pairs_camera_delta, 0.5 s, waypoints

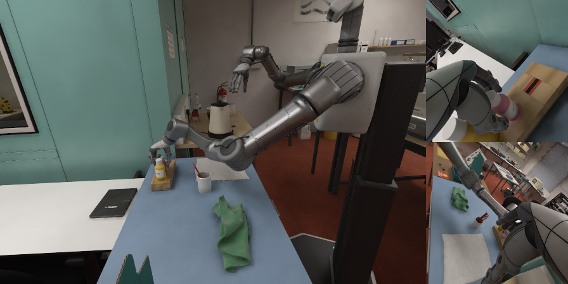R 152 -282 1169, -4 97 26, -59 19 -78, 104, tips 9 -10 133, 25 112 135, 6 113 135, -11 113 131. L -261 108 1093, 1 92 38, 96 10 -26, 50, tips 13 -17 134, 26 -83 136, 7 -84 136, -11 -43 71. Base. Camera 1381, -4 -93 -36

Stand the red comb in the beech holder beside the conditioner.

R: position x=+0 y=+0 z=+0 thumb thumb_x=+0 thumb_y=+0 thumb_z=+0 index index_x=+0 index_y=+0 index_z=+0 ring ring_x=+0 ring_y=+0 ring_z=+0 | L: position x=-1 y=-70 z=-29 rotation rx=+0.2 ry=-0.4 rz=-0.5 grip=-16 thumb thumb_x=+1 thumb_y=-7 thumb_z=+0 index index_x=+0 index_y=+9 index_z=+0 middle middle_x=+0 middle_y=+9 middle_z=+0 ring ring_x=+0 ring_y=+0 ring_z=+0 | base forward=+0 left=+0 turn_left=+0.0
